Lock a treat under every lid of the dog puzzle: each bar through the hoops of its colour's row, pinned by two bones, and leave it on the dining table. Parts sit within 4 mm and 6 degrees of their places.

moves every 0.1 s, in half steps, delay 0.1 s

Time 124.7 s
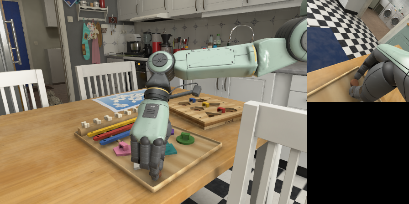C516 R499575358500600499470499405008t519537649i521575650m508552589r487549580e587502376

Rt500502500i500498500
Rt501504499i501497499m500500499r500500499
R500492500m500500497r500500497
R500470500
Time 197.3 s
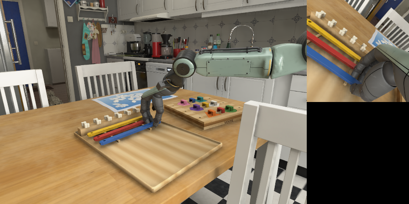C516 R497574432497600503432495573010t520542648i531571649m508571650r487549576e602506379

R500456500r500500497
R500450500r500501497
R514450512r500501497
R538452534500502500500
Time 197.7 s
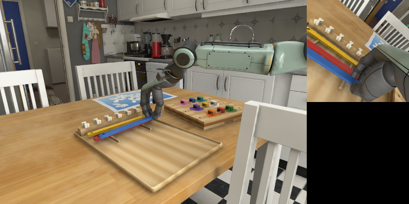C516 R497564432496600504432495573010t520542648i531571650m508571650r487549572e604507379

R561462553500504500500t503524491r500501497
R574478563500506500500
R579492565
R577496566499504498500r500501498
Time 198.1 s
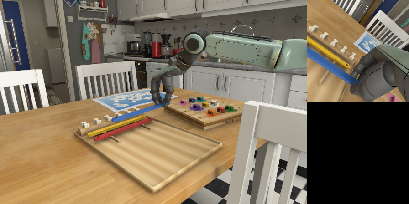C516 R511557444496600504434495575010t520542648i531571650m508571650r487550569e612508378

R578500567501506497500
R578500567502506499500
R579500565
R580500567502504499500
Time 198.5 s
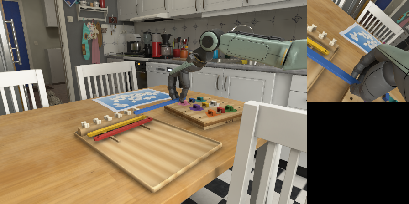C516 R529557459496600504437495577010t520542648i531571650m508571650r487551567e616508378

R580500569502506499500
R578500567501506497500
R578500567501506497500
R578500567
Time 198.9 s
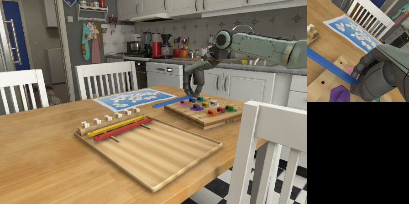C516 R544557472497600504439495579010t520542648i531571650m508571650r487551567e618508379

R580500567500504500500
R580500567500506500500
R578500567501506497500
R577500566501506497500
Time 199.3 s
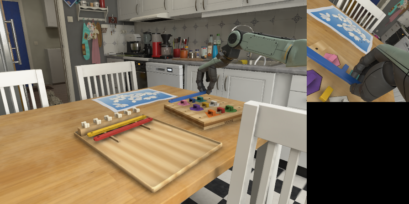C516 R564557489497600504442495582010t520542648i531571650m508571650r487551567e618508386

R577498566
R580498567502504499500
R580500567502506499500
R580500567499506498500
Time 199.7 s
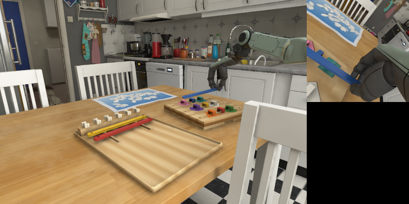C516 R580557503497600504445495583010t520542648i531571650m508571650r487551567e619506393

R578500567499504498500
R577502566502504499500
R574510563502506499500
R569518558
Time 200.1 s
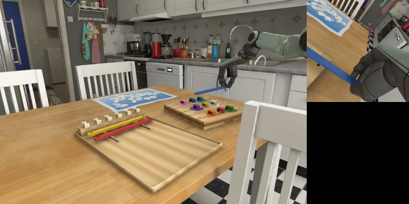C516 R597558518498600504448495585010t520542648i531571650m508571650r487551567e622503406

R553526545502504499500
R535530527
R514524512i497487495m499489495
R503510503
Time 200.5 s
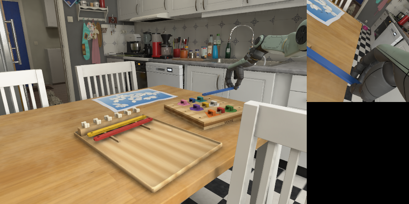C516 R609563528498600504450495586010t520542648i531571650m508571650r487551567e626498416

hold
hold
hold
R497514499499498503500
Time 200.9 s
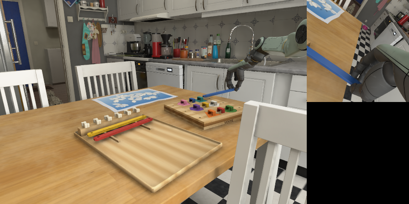C516 R610565528498600505450495587010t520542648i530571650m508571650r487551567e626498416

R494526496500496504500
R485520491
R476506484
R469498483
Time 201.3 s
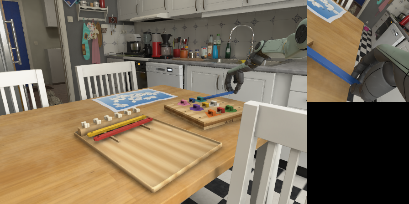C516 R608568527496600505449494586010t520542648i530571650m508571650r487551567e626498416

R466498480
R457500474498500501500
R448500469
R443500467
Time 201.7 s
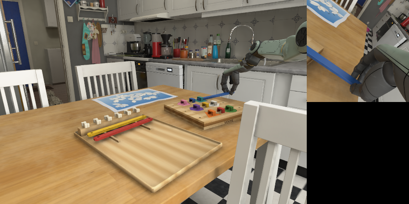C516 R600568522496600504449494586010t520542648i530571650m508571650r487551567e623500411

R441500466
R443500467
R444500469
R446500468
